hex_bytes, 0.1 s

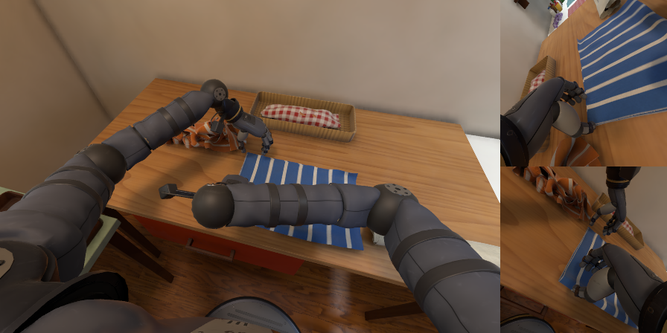R -48 510 274, 0 100 1, 24 -1 97, 38, tips 15 21 124, 22 73 125, 4 74 125, -12 74 122, -27 76 109. L 12 522 476, 1 100 0, -100 1 5, 50, tips 14 -15 125, 21 -79 125, 4 -79 125, -12 -80 121, -28 -82 109. Base. Head 15 52. Camera 1407, 0 79 62, 100 0 0

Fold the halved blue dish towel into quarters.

8147EB8238008008009BB8008008008008008008008008008008008008008008008047FC8158098028187B1800800800800800800800800800800800800800800800800800800800800
